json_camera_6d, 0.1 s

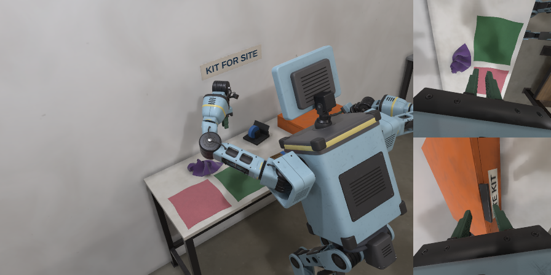R 787 -108 1924, -37 33 87, 56 83 -7, 47. L 94 -63 1642, 12 82 55, 40 47 -79, 16. Base. Camera 1213, -13 -82 -56
{"right": {"position": [0.787, -0.108, 1.924], "rotation": [0.742, -0.455, 0.492, 0.556, 0.828, -0.072], "gripper": 0.047}, "left": {"position": [0.094, -0.063, 1.642], "rotation": [0.909, -0.318, 0.270, 0.398, 0.470, -0.788], "gripper": 0.016}, "base": [0.000, 0.000, 0.000]}

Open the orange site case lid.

{"right": {"position": [0.786, -0.106, 1.930], "rotation": [0.743, -0.455, 0.492, 0.556, 0.828, -0.073], "gripper": 0.047}, "left": {"position": [0.094, -0.063, 1.642], "rotation": [0.909, -0.318, 0.270, 0.398, 0.470, -0.788], "gripper": 0.016}, "base": [0.000, 0.000, 0.000]}
